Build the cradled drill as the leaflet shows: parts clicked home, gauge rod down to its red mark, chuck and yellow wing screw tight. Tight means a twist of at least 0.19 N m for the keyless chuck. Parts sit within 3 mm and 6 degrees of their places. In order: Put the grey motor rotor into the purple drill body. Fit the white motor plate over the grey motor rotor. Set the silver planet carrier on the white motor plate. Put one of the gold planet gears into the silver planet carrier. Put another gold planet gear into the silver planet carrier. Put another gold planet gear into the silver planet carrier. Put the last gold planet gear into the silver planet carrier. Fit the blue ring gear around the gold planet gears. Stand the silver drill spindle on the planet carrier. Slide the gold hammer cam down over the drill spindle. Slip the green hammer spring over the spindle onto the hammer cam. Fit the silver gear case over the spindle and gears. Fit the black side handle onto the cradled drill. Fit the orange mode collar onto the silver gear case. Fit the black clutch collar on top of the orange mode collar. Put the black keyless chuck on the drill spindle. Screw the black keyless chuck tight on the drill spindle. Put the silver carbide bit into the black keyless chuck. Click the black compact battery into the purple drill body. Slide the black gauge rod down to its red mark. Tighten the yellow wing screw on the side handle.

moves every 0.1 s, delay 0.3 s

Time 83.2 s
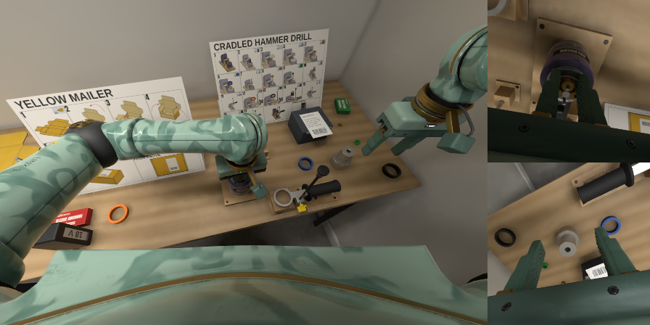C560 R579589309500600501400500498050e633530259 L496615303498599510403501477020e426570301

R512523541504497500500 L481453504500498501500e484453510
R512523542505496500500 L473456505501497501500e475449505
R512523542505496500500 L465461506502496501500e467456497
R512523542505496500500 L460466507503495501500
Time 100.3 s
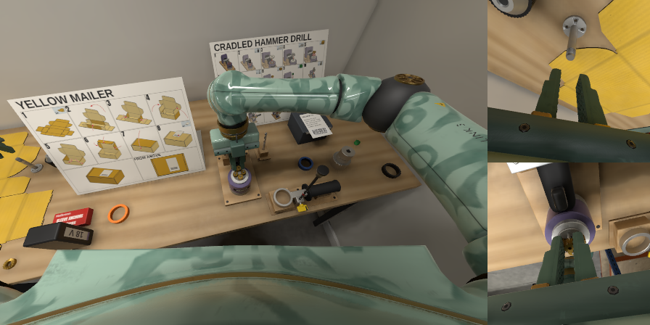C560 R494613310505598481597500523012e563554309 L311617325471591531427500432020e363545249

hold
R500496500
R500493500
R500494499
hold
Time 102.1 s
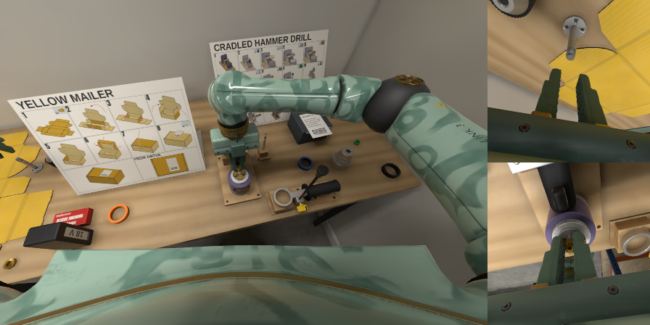C560 R494613310504598480597501523012e563554309 L311617325471591531427500432020e363545250

hold
hold
R501496499
R501493499
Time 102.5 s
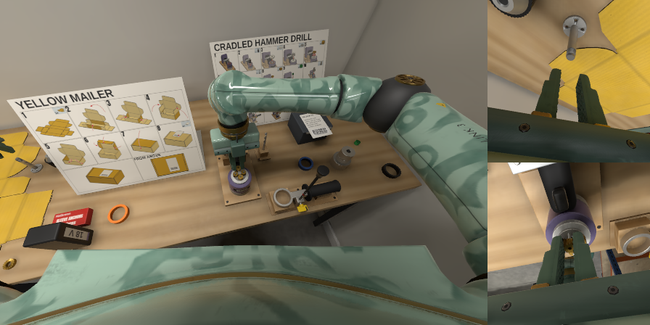C560 R494613310504598480597501523012e563554308 L311617325471591531427500432020e363545249

hold
R500498500
hold
hold
hold
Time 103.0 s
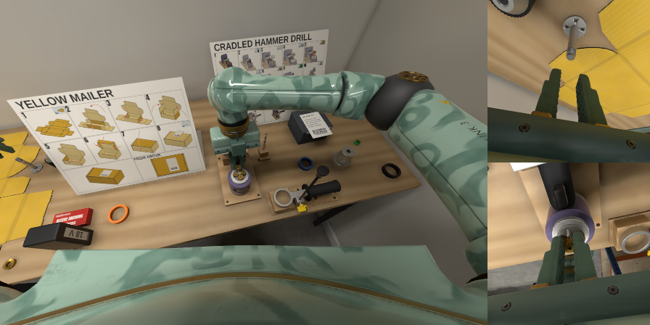C560 R494611309504598480597501523012e564553309 L311617325471591531427500432020e363545249

R500501500
R500503500500500499500
R500505500
R500505500
R500504500
R500505500
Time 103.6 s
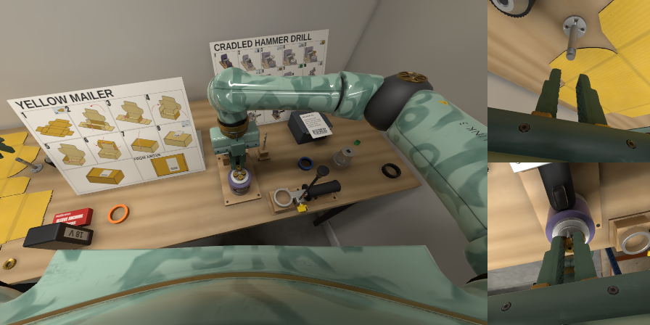C560 R494612310505598480597500523012e563553309 L311617325471591531427500432020e363545249

R500500500
hold
hold
hold
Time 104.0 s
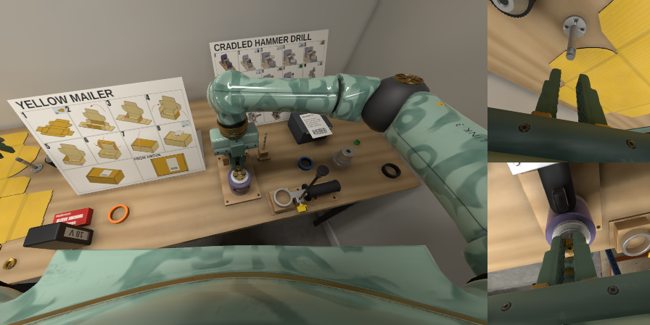C560 R493613310505598480597500523012e563554309 L311617325471591531427500432020e363545249

hold
hold
hold
R500498500
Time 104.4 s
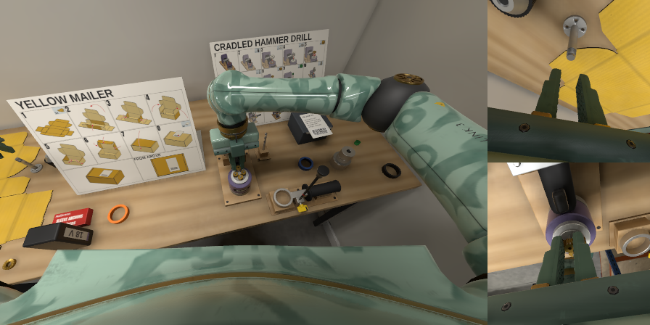C560 R494613310505598480597500523012e563554309 L311617325471591531427500432020e363545249

R500497500
R500499500
R500502500
R500504500
R501505500
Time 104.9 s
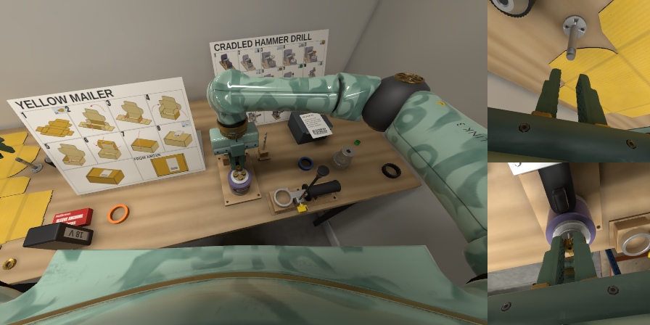C560 R494612310505598480597500523012e563554309 L311617325471591531427500432020e363545249

R501505500
R500505500
R500505500
R500504499500499500510
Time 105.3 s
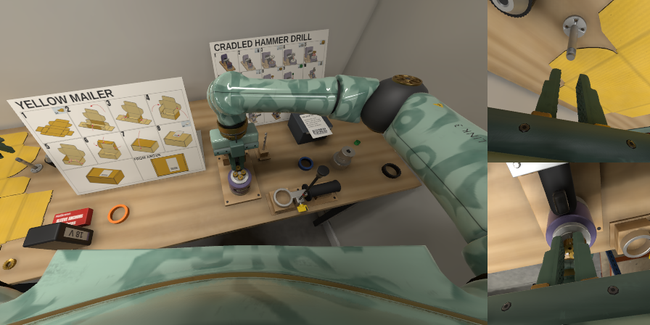C560 R494614310505598480597500523012e563555308 L311617325471591531427500432020e363545249

R500503499500500500508
R500501500500500500500
hold
hold
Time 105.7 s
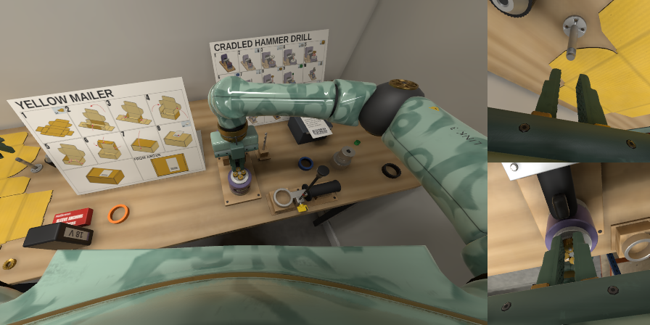C560 R493616310505598480597500523022e562556308 L311617325471591531427500432020e363545249

hold
hold
R501488499500501500500
R503477500501502500500
R514476504502506501500
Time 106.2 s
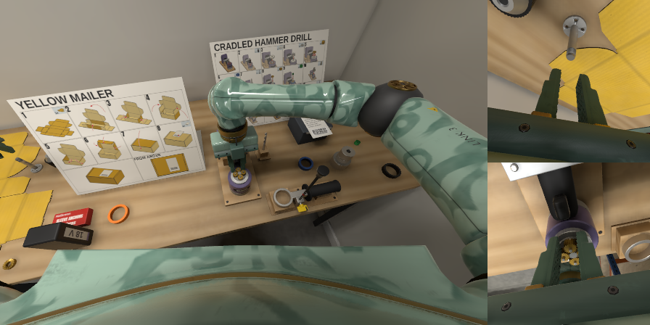C560 R493616310505598480597500523020e562557308 L311617325471591531427500432020e363545249

R528484507502511501540
R540496511503515500540
R547506514504517500535
R550513514504517500500
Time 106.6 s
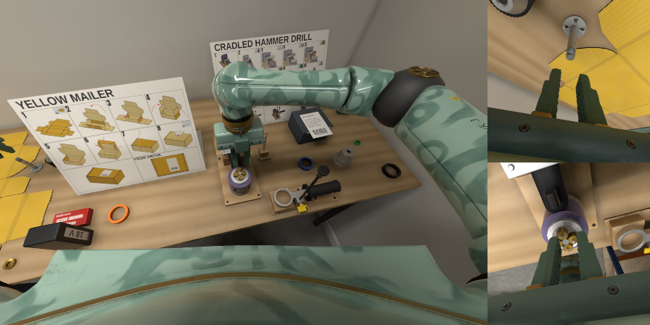C560 R500608312502598482599500514028e570550309 L311617325471591531427500432020e363545249

R549517513504517500500
R548519513505517499500
R548521514505517499500
R548522514504517499500
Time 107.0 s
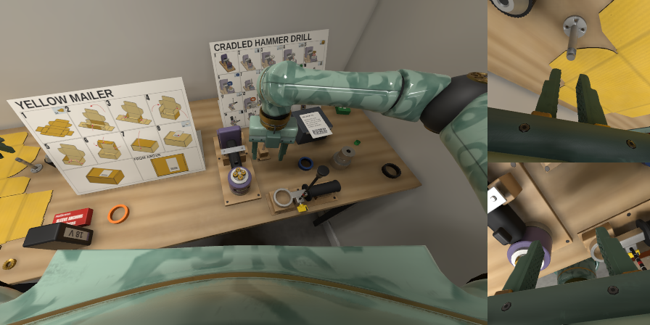C560 R520613318498599488599500488063e591552302 L311617325471591531427500432020e363545249

R547523514504517498500
R542525512504516498500
R536525510504514498500
R525520507503511499500
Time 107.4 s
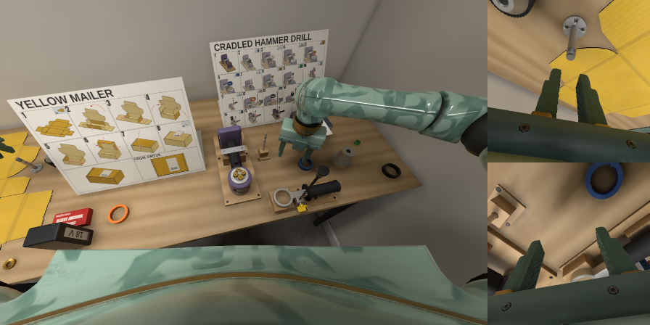C560 R541623325498600495593500463063e605556293 L311617325471591531427500432020e363545249

R513514504502507499500
R505507502
hold
hold
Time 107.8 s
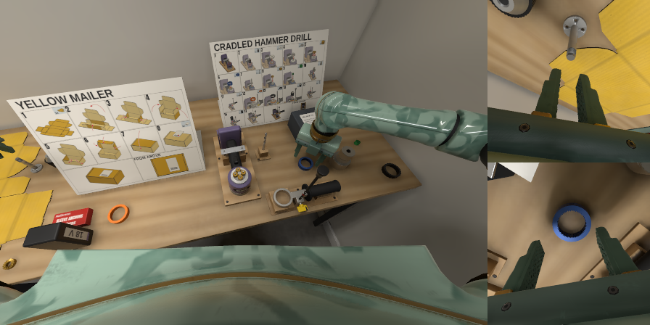C560 R552632328499600500585500448063e610559287 L311617325471591531427500432020e363545249

hold
R501507500
R502514500
R502516500
R501515499
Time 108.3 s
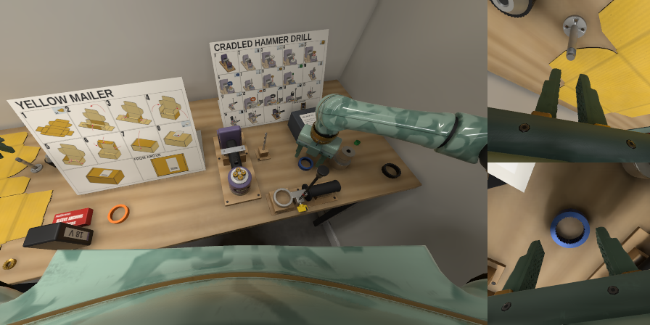C560 R553632328500600500585500448063e610560287 L311617325471591531427500432020e363545249

R501512499
R500509499
R500505500
hold
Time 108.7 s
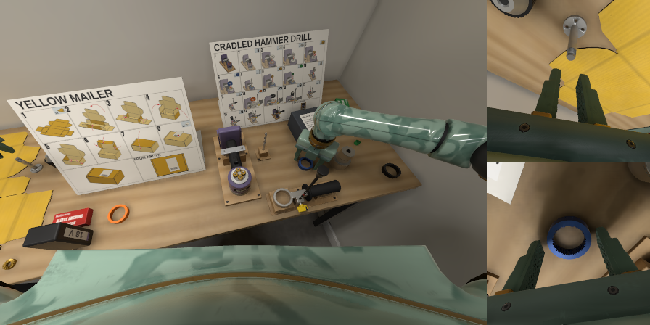C560 R553639328500600500585500448063e609563286 L311617325471591531427500432020e363545249

hold
R500500500
R500499500500500500460
R500499500500500500460
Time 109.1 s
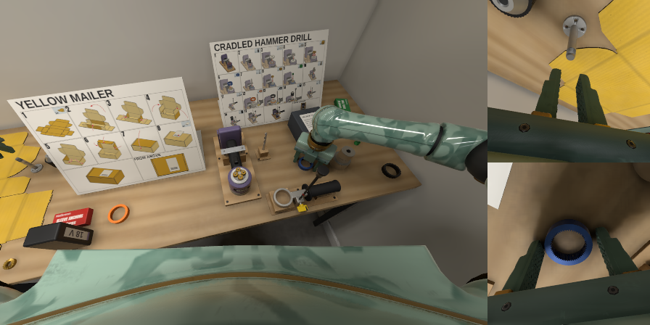C560 R553641328500600500585500448063e609564286 L311617325471591531427500432020e363545249

R500499499501500500460
R500499499501500500490
R500497500500501500490
R500489500500501500490
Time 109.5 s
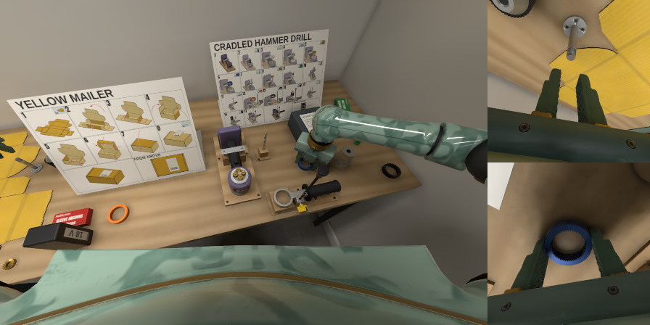C560 R553641328500600500585500448050e609564286 L311617325471591531427500432020e363545249

R497480499500502500500
R487474494500506500500
R476470490500511500500
R467470487499514500500
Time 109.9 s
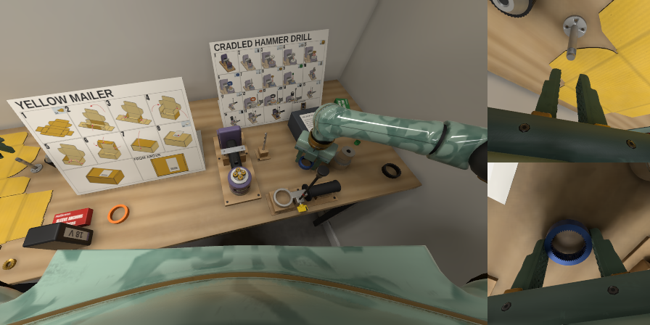C560 R553638328500600500585500447050e609563286 L311617325471591531427500432020e363545249

R463472485499515500500
R460474484500515500500
R459476484500515500500
R459477484499515500500
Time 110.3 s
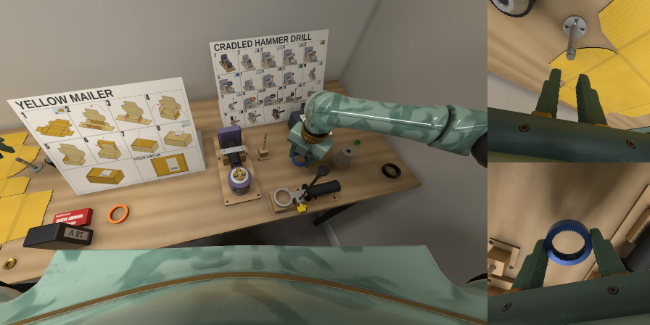C560 R542625324500600500574500433050e607558290 L311617325471591531427500432020e363545249

R459478484499515501500
R458480484500515501500
R457481483500516500500
R456484483500516500500
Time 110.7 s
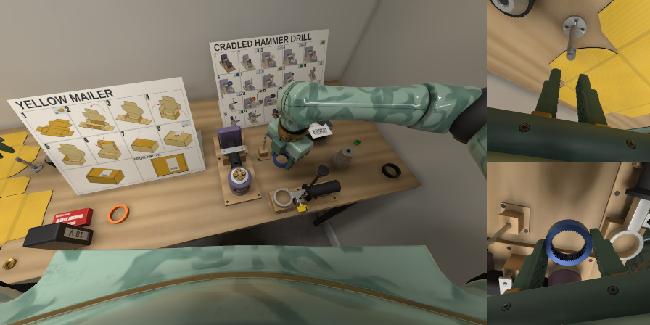C560 R524615317500600500557500418050e596552300 L311617325471591531427500432020e363545249

R457488484500515500500
R463497486500513501500
R471507489500511501500
R484512493500507501500
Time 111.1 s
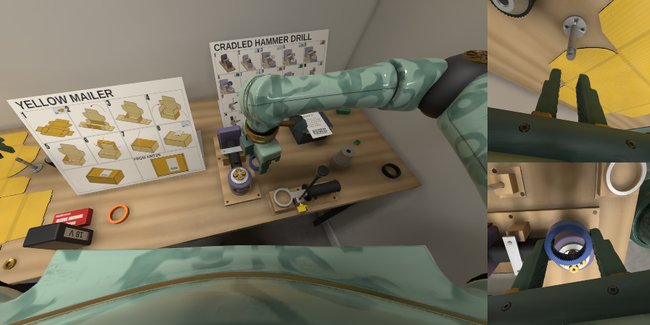C560 R503607309501600500534500406050e575543309 L311617325471591531427500432020e363545249

R495512497500503500500
R500507499
R501502500
hold
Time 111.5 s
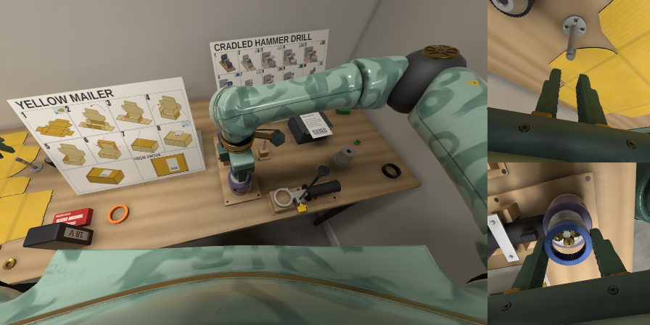C560 R495611305500600500524500403050e567545310 L311617325471591531427500432020e363545249

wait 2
R500501500
R499503501
R499504501
R500504501
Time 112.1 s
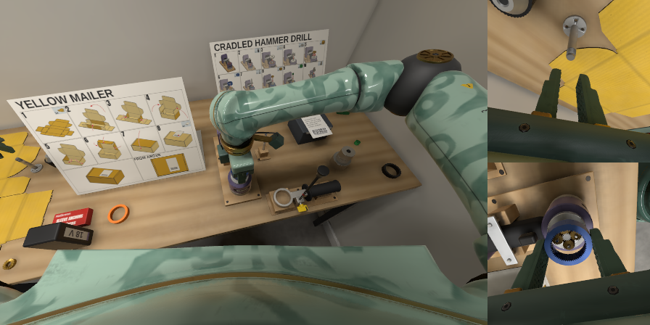C560 R495612306500600500524500403050e567546310 L311617325471591531427500432020e363545249

R500504500
R500504500500501501500
R500504500
R501504500500500500500
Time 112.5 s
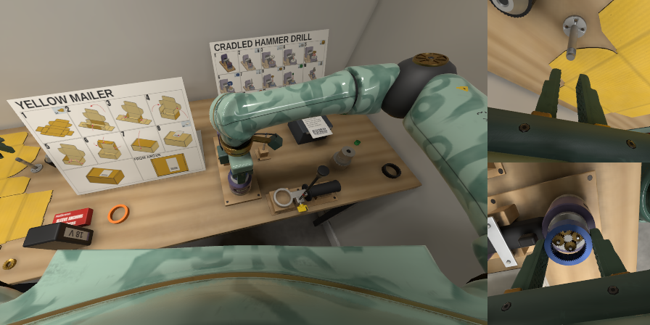C560 R494614306500600500524500403050e566547310 L311617325471591531427500432020e363545249

R501504499
R500504499
R500504500
R500504500500500500510
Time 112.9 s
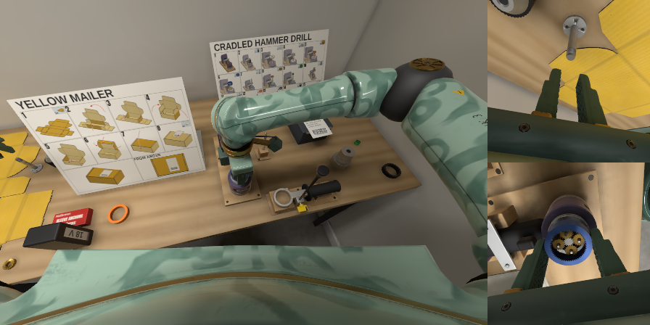C560 R494616306500600500523500403050e566549309 L311617325471591531427500432020e363545249

hold
hold
hold
hold
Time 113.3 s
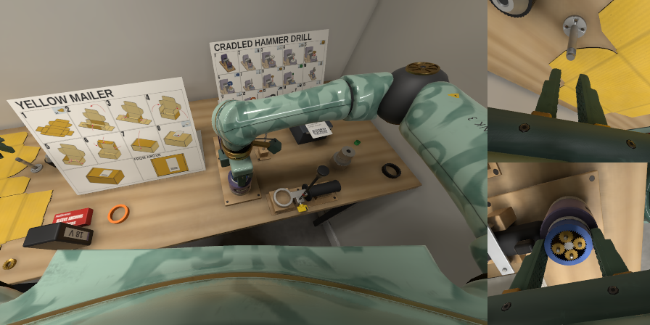C560 R494618306500600500523500403060e566550309 L311617325471591531427500432020e363545249

hold
L501508500500500500508
L502517500
L501522500
L500521499
L501517500
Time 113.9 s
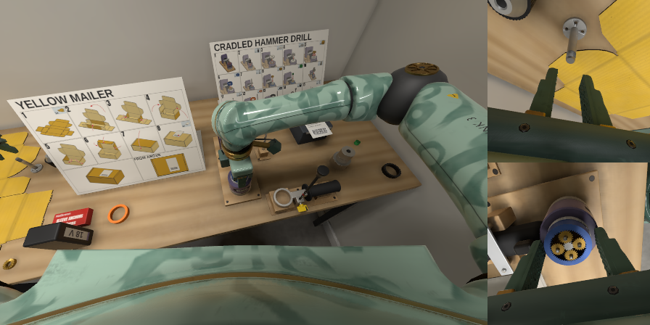C560 R494618306500600500523500403060e566550309 L311621325471591531427500432028e363547250

L500511499
L500506499
hold
hold
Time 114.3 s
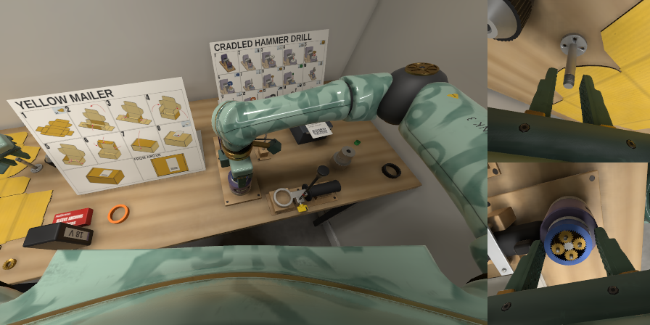C560 R494618306500600500523500403060e566550309 L311628325471591531427500432028e365550253

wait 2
R500490499
R502479500e503490501 L501499500500500500472
R510475503e512485501
R520478507e521484499 L501497499
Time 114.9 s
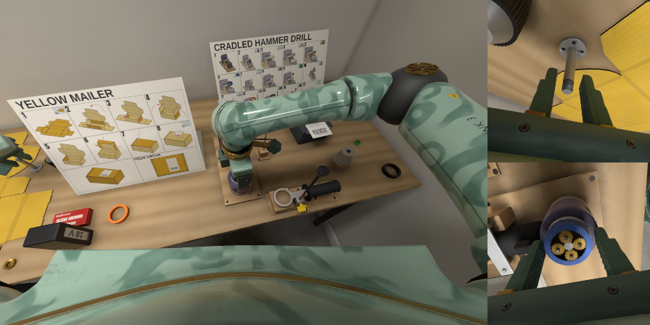C560 R494618306500600500523500403060e566549309 L311629325471591531427500432028e365550253

R532480513e532486496 L501487499
R542483517 L503476498
R547487518 L515468492500504500500
R548488518 L527462486500508500500
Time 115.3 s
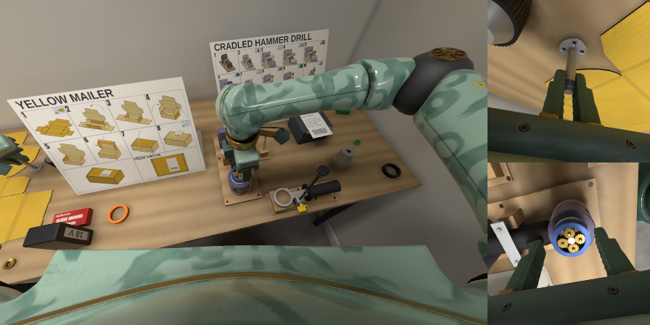C560 R500608309500600500523500403060e575543309 L311628325471591531427500432011e364549252

R548491518 L532461482500510500500
R548493519 L532460480500510499500
R549495520 L530458480500508499500
R549496520 L527456480500506499500
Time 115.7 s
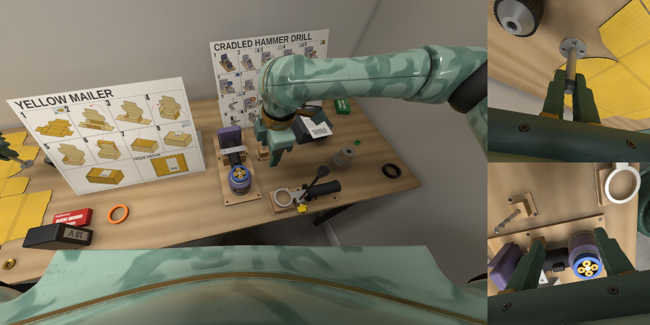C560 R520602317500600500523500403060e594540302 L319614321473590533422499437011e360539238

R548498519 L526456481500505499500
R548501519 L528458484499505499500
R548503520 L537466490499504500500e503494481
R548505520 L546476496500503500500
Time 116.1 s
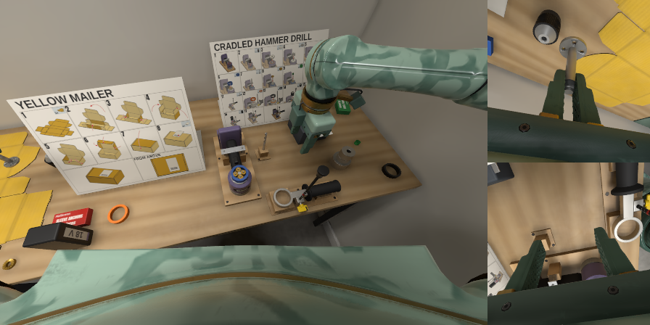C560 R542600326500600500523500403060e609540293 L331595313477590536416500446011e361531222

R548508520 L551487503500503499500
R548512519 L554496507
R546515519501500500500 L555502509499502499500
R545518519 L554503510499502500500
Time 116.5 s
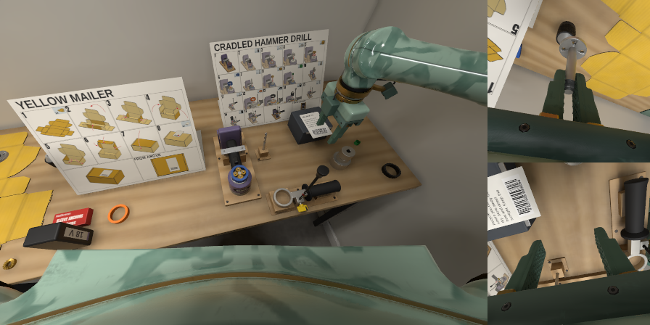C560 R563602335500600499523499403060e617542285 L348582309478590537413500450011e362529217

R544522518 L554503510500502500500
R542525518 L554504510500502499500
R539529517 L553504510500502499500
R537532516 L553503510500502500500
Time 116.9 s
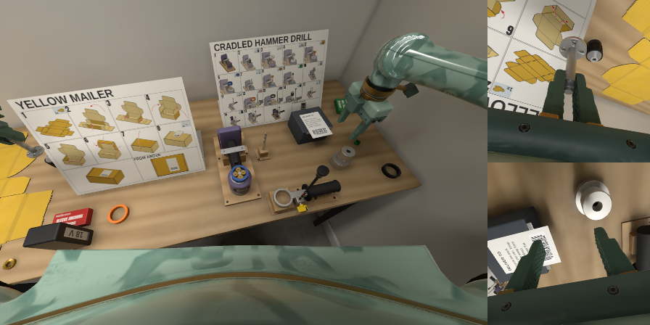C560 R583610343500600500523500403060e620546280 L371583314479591537412499453011e360531226

R533533514 L553503510500502500500
R527532512 L553503510e509519549
R518524509 L553503509500502500500e513515550
R510515506501500499500 L554503506500502500500
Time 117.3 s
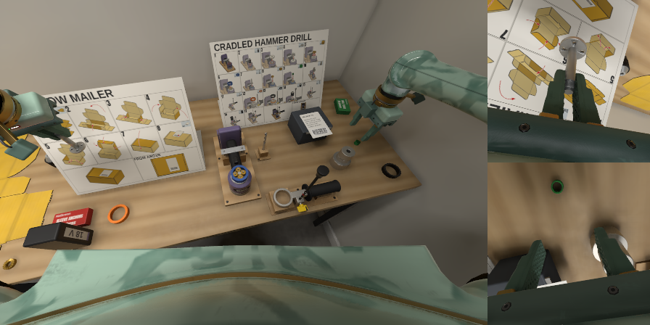C560 R600623350499600499523499403060e618552282 L395585318481590538411500455011e361539243

R504507503 L554503503500502499500
L554503500500503499500
L554504496500505500500
L554504494500506500500
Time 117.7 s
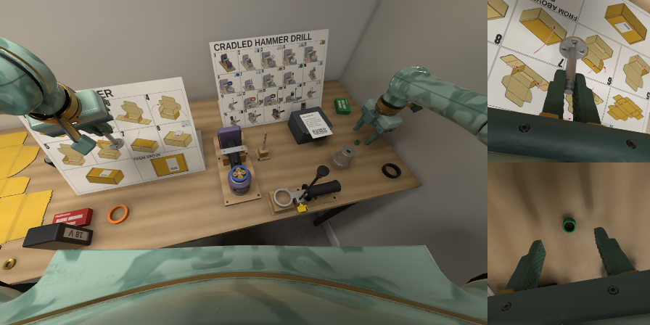C560 R607632353500600499523500403060e615556284 L418586322482591538409500458011e368545265

L553504491500506500500
L553505489500505499500
L552505488500505499500e542500536
L552505487499506500500e546500534
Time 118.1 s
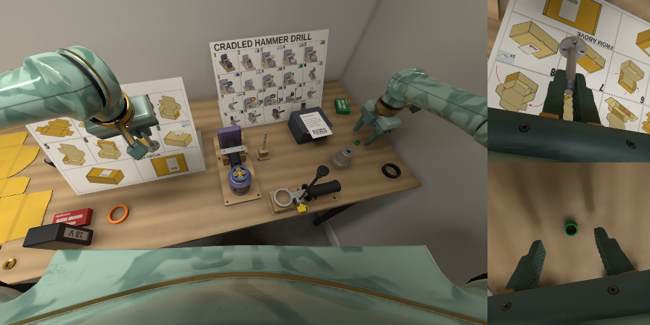C560 R607632353500600500523500403060e615556284 L442588320485590540407500464011e382547284

L553504488499506500500
L553504488500506499500e552486527
L553504488500506499500e552488522
L551505488500506499500e554496516
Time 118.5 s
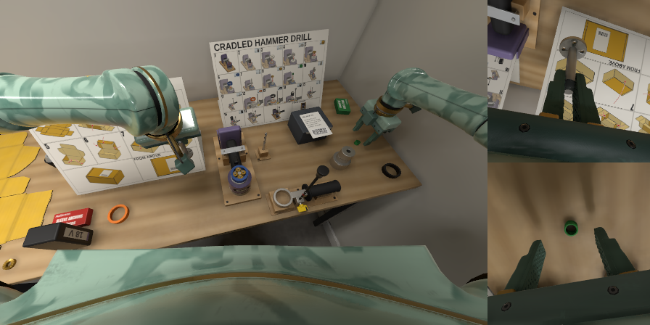C560 R607632353500600500523500403060e615556284 L462590316487591540404500471011e397546296

L545509489500505499500e545504511
L536513491500504499500e536512505
L520515495e520516501
L507514498e506515499
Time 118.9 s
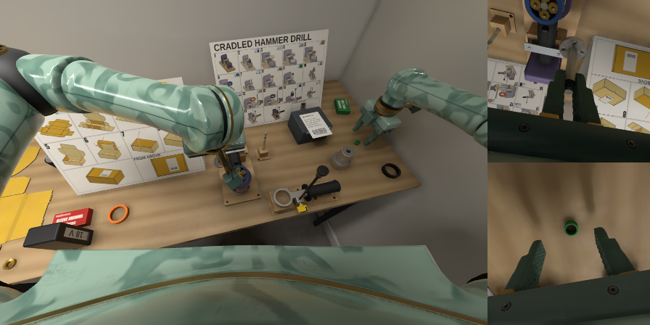C560 R607632353500600500523500403060e615556284 L487593311491590542402500480011e425543308

L500509499
hold
hold
hold
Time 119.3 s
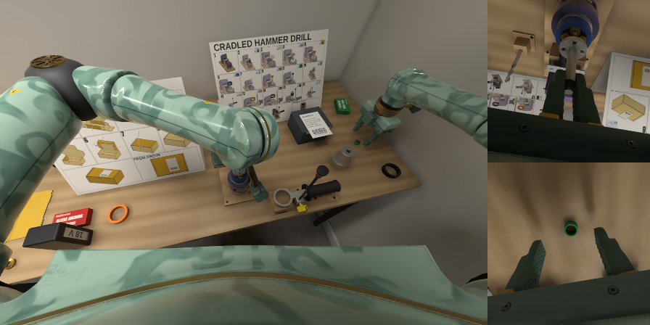C560 R607632353500600500523500403060e615556284 L495599309493591542402500483011e430548308

hold
hold
L499499500
R499499499
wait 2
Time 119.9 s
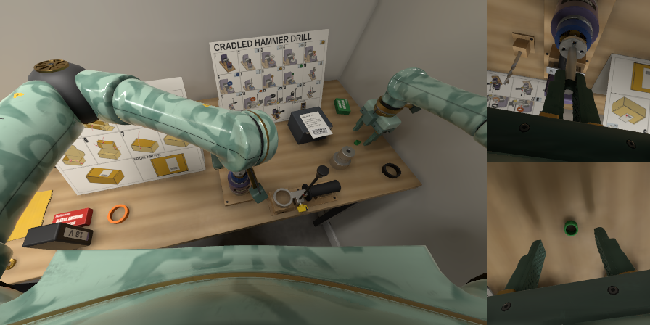C560 R607632353500600500523500403060e615556284 L495599309493591542402500483011e430548308

hold
L500501499
L500503500499501500500
L501504500
L501504500
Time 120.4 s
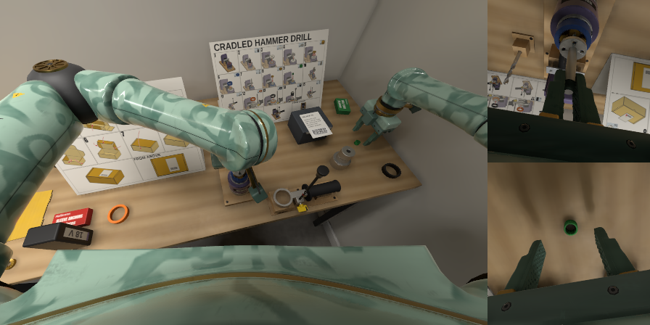C560 R607632353500600500523500403060e615556283 L495600309493591542402500483011e429548308

L500505500
L500505500
L500504500
hold
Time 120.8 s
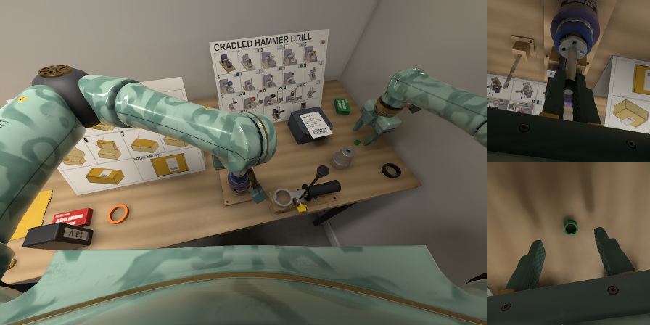C560 R607632353500600500523500403060e615556283 L495602309493591541401500484011e429551307

L500500499500500500511
R500500500
hold
hold
